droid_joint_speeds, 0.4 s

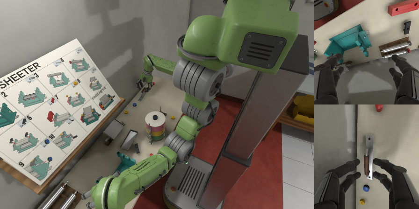R joints 2 -3 50 44 156 92 -40, 590 -198 866, 25 5 -97, -95 -18 -26, 30, tips 18 -23 147, 18 23 147, -18 23 146, -18 -23 147. L joints 78 -17 44 92 152 151 -55, 283 506 996, 51 -11 -85, 33 94 7, 118, tips 19 67 147, 18 -67 147, -18 -67 147, -18 67 147. Torso joints 807. Base. Camera -28 598 1679, 38 -60 -70, -86 -52 -2

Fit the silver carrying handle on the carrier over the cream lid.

[-0.01, 0.11, -0.14, -0.08, 0.06, -0.14, 0.05, 0.88, 0.000, 0.017, 0.000, 0.000, -0.016, 0.000, 0.000, -0.013, 0.000, 0.000, 0.016, 0.000, 0.00, 0.00, 0.00, 0.00, 0.00, 0.00, 0.00, 0.06, 0.000, 0.000, 0.000, 0.000, 0.000, 0.000, 0.000, 0.000, 0.000, 0.000, 0.000, 0.000, 0.000, 0.000, 0.000, 0.000]
